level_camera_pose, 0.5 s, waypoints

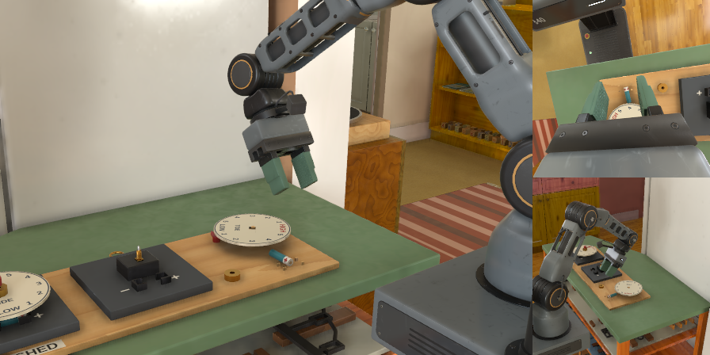R 50 358 1025, 34 82 -47, -82 0 -58, 46. Base. Camera 523, 1 33 95, 100 -2 0
R513590506534582453418500442046 B500500500

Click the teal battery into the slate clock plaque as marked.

R510615511536582455422500438046
